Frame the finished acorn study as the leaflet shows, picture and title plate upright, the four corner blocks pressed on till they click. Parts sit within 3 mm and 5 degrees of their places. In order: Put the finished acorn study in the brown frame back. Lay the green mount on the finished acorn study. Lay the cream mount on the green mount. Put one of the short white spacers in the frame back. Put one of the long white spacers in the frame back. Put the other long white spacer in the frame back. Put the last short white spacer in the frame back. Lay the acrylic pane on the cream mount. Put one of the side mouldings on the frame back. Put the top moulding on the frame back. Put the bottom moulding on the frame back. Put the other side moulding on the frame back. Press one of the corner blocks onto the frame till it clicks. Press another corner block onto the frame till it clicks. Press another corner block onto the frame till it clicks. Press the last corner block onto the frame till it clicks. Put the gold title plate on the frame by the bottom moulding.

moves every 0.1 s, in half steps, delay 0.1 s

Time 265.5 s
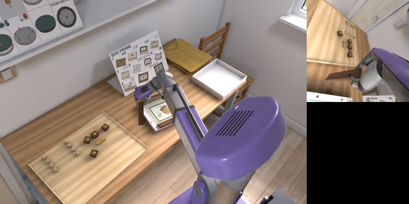C547 R496793519497598520402501480008t515527622i515567623m507533572r492529566l483531558e532744494

R488500508508554500500
R488498505508554500500
R488498505508554500500
R489498503508554500500
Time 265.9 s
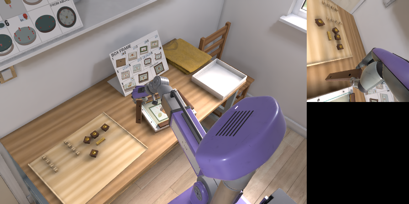C547 R493793521505597524402501518008t515527622i515567623m507533571r492528564l483531557e528744484

R492498503508554497500
R493498502507554495500
R493498502507554495500
R494498500507554495500
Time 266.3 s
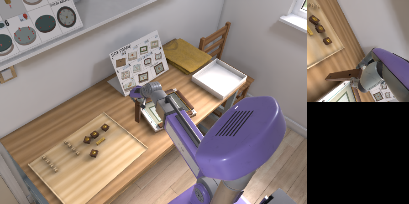C547 R492794521516596524416501554008t515527622i515567623m507533571r492528564l483531557e521745475

R496498499508556494500
R499498499507554493500
R500498497505554494500
R501498496504554493500
